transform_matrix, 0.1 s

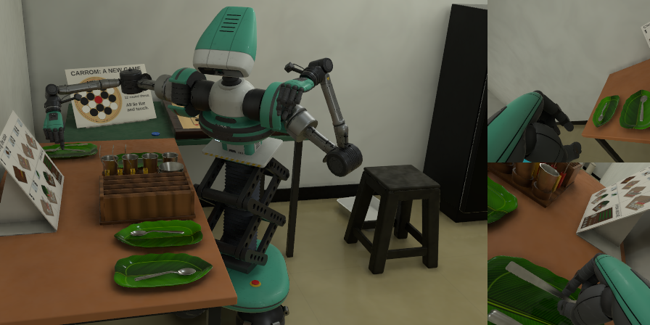R 365 -619 51, -7 8 -99, 76 65 0, 0, tips 15 37 125, 16 56 126, 7 43 69, -10 41 61, -21 40 55. L 370 329 350, 47 -9 -88, -87 14 -48, 8, tips 15 -30 125, 15 -63 126, 7 -44 74, -10 -40 66, -21 -39 59. Base. Camera 1879 971 816, -83 -42 -36, -47 88 4
right matrix: -0.647 0.759 -0.065 0.365 0.755 0.651 0.081 -0.619 0.104 0.003 -0.995 0.051; gripper: 0.000; thumb: 0.015 0.037 0.125; index: 0.016 0.056 0.126; middle: 0.007 0.043 0.069; ring: -0.010 0.041 0.061; little: -0.021 0.040 0.055
left matrix: -0.168 -0.867 0.469 0.370 -0.986 0.144 -0.086 0.329 0.007 -0.476 -0.879 0.350; gripper: 0.008; thumb: 0.015 -0.030 0.125; index: 0.015 -0.063 0.126; middle: 0.007 -0.044 0.074; ring: -0.010 -0.040 0.066; little: -0.021 -0.039 0.059
base: 0.000 0.000 0.000

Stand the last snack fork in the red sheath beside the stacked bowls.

right matrix: -0.645 0.762 -0.062 0.387 0.758 0.648 0.076 -0.576 0.098 0.002 -0.995 0.077; thumb: 0.016 0.041 0.123; index: 0.017 0.051 0.125; ring: -0.010 0.040 0.061
left matrix: -0.168 -0.867 0.469 0.370 -0.986 0.144 -0.086 0.330 0.008 -0.476 -0.879 0.350; gripper: 0.009; index: 0.015 -0.064 0.126; little: -0.022 -0.040 0.059
